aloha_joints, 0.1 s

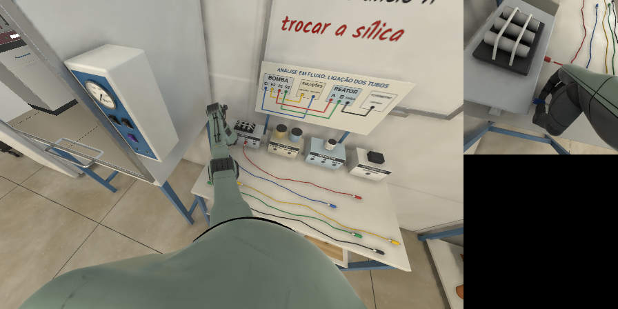R joints -28 50 50 -16 -104 131, 723 281 32, 22 34 -91, -19 -91 -38, 0, tips 22 41 128, 25 67 130, 8 54 75, -14 52 67. Torso joints 583. Base. Camera 101 25 756, 58 21 -79, 34 -94 0
[-0.493, 0.868, 0.877, -0.286, -1.811, 2.283, 0.00, 0.022, 0.041, 0.128, 0.025, 0.067, 0.130, 0.008, 0.054, 0.075, -0.014, 0.052, 0.067, 0.583, 0.000, 0.000, 0.000]

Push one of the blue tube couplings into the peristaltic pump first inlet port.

[-0.488, 0.893, 0.829, -0.285, -1.789, 2.285, 0.00, 0.025, 0.054, 0.121, 0.027, 0.056, 0.124, 0.008, 0.054, 0.074, -0.013, 0.052, 0.066, 0.583, 0.000, 0.000, 0.000]
